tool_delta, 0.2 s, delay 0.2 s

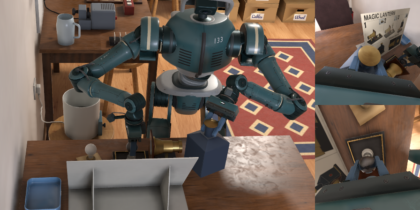R -3 1224 1496, -1 100 0, -16 0 99, 44. L 265 1068 1430, -47 56 -68, -83 -1 56, 35. Base. Camera 1314, 4 56 83, 100 -8 0

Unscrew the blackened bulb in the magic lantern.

R500499499500500398497 L501500500500500500465 B500500500
